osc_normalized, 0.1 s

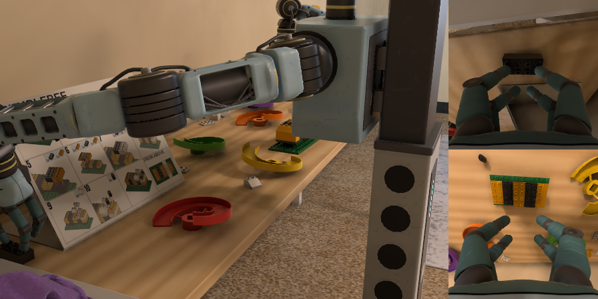R 308 -394 189, 2 1 -100, 0 100 1, 40, tips 18 -28 131, 19 28 131, -19 27 131, -19 -27 131. L 499 487 38, -2 -18 -98, 99 -11 0, 36, tips 19 25 131, 19 -27 131, -19 -12 128, -19 13 128. Base. Camera -240 1154 492, 42 -86 -30, -90 -44 0

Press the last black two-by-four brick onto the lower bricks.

[0.000, 0.000, 0.000, 0.000, 0.000, 0.000, 0.30, 0.000, 0.000, 0.000, 0.000, 0.000, 0.000, 0.000, 0.000, 0.000, 0.000, 0.000, 0.000, 0.000, 0.000, 0.000, 0.000, 0.000, 0.000, 0.61, 0.000, -0.009, -0.004, 0.000, 0.010, -0.003, 0.000, 0.006, -0.003, 0.000, 0.000, 0.000, 0.000, 0.000, 0.000]
